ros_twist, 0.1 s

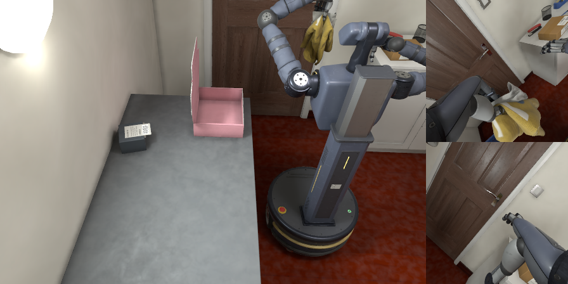R 502 -234 974, 46 10 -88, 86 18 47, 96, tips 15 -37 106, 22 130 107, 4 130 108, -13 131 105, -30 123 86. L 475 48 1162, 0 0 -100, -97 25 0, 2, tips 15 -33 125, 21 -50 125, 3 -50 127, -13 -47 122, -28 -49 109. Base. Camera -1166 592 1879, 71 0 -70, 2 -100 1

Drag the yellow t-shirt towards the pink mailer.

right_twist: {linear: {x: 0.000, y: 0.000, z: 0.000}, angular: {x: 0.00, y: 0.00, z: 0.00}}
right_gripper: {position: 0.096}
right_thumb: {thumb_x: 0.000, thumb_y: 0.000, thumb_z: 0.000}
right_index: {index_x: 0.000, index_y: 0.000, index_z: 0.000}
right_middle: {middle_x: 0.000, middle_y: 0.000, middle_z: 0.000}
right_ring: {ring_x: 0.000, ring_y: 0.000, ring_z: 0.000}
right_little: {little_x: 0.000, little_y: 0.000, little_z: 0.000}
left_twist: {linear: {x: 0.000, y: 0.000, z: 0.000}, angular: {x: 0.00, y: 0.00, z: 0.00}}
left_gripper: {position: 0.000}
left_thumb: {thumb_x: 0.000, thumb_y: 0.000, thumb_z: 0.000}
left_index: {index_x: 0.000, index_y: 0.000, index_z: 0.000}
left_middle: {middle_x: 0.000, middle_y: 0.000, middle_z: 0.000}
left_ring: {ring_x: 0.000, ring_y: 0.000, ring_z: 0.000}
left_little: {little_x: 0.000, little_y: 0.000, little_z: 0.000}
cmd_vel: {linear: {x: -0.250, y: 0.000}, angular: {z: 0.00}}
